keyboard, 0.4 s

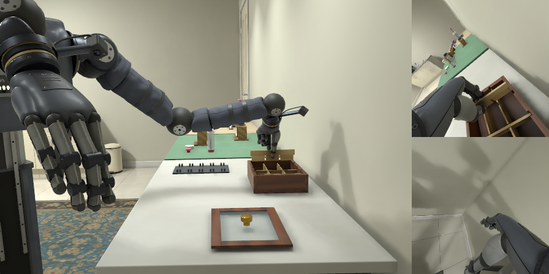R -152 110 389, 0 100 0, 71 0 -70, 96, tips 15 -12 123, 21 106 124, 4 106 125, -13 107 122, -28 104 102. L 235 257 1233, 0 100 7, -3 7 -100, 0, tips 15 -40 124, 24 -54 125, 6 -54 125, -10 -42 56, -22 -42 51. Base. Camera 354, 0 15 99, 100 3 0

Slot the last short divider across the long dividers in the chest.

L> f15 s1 i1 e1 l1
